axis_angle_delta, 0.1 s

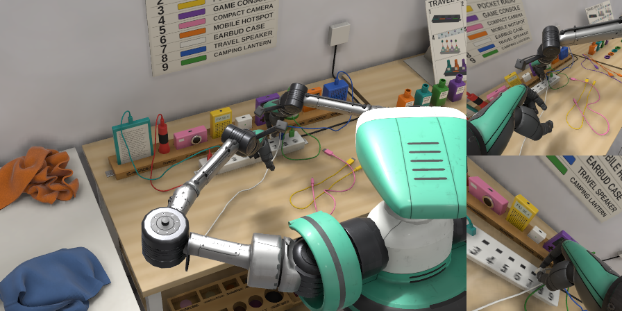R 706 -30 75, 0 -3 -100, 100 0 0, 0, tips 15 37 124, 16 56 125, 6 45 63, -10 42 56, -22 42 51. L 501 83 171, -14 -39 -91, -94 35 0, 13, tips 15 -27 124, 15 -67 125, 6 -43 74, -10 -40 66, -22 -39 60. Base. Camera -596 688 1324, 67 -31 -67, -41 -91 1

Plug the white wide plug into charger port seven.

right position: 0.0 0.0 -0.2; thumb: 0.1 0.9 -0.3; index: 0.2 -1.0 -0.4; middle: 0.0 0.0 0.0; ring: 0.0 0.0 0.0; little: 0.0 0.0 0.1
left position: 0.0 0.0 0.0; gripper: 1.3; thumb: 0.0 0.0 0.0; index: 0.0 0.0 0.0; middle: 0.0 0.0 0.0; ring: 0.0 0.1 -0.1; little: 0.0 0.0 0.0
base: 0.0 0.0 0.0
